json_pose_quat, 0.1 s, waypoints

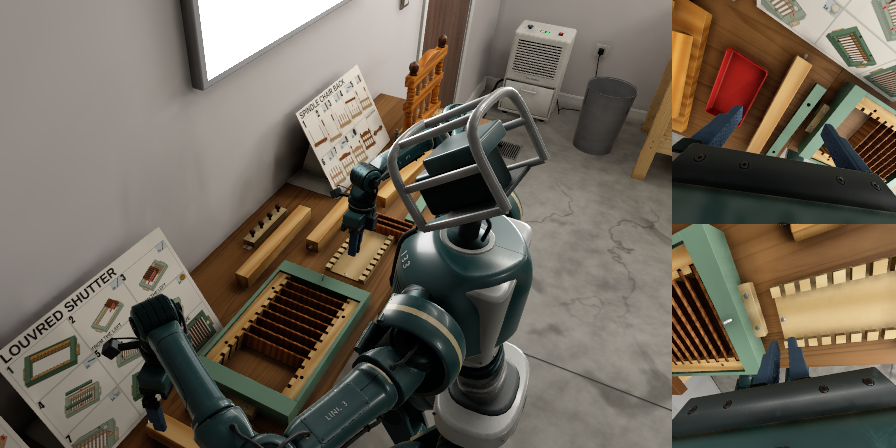R 341 -200 90, 0 20 -98, -1 -98 -20, 13. L 410 414 185, 1 0 -100, 26 -97 0, 110. Base. Camera -104 829 1075, 34 -70 -63, -89 -46 3
{"right": {"position": [0.341, -0.200, 0.090], "rotation": [0.102, -0.995, 0.003, -0.001], "gripper": 0.013}, "left": {"position": [0.410, 0.414, 0.185], "rotation": [0.002, 0.991, 0.132, 0.003], "gripper": 0.110}, "base": [0.000, 0.000, 0.000]}

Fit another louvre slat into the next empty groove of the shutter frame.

{"right": {"position": [0.337, -0.258, 0.090], "rotation": [0.095, -0.995, 0.003, 0.000]}, "left": {"position": [0.410, 0.413, 0.186], "rotation": [0.001, 0.991, 0.132, 0.003]}, "base": [-0.001, 0.000, 0.000]}
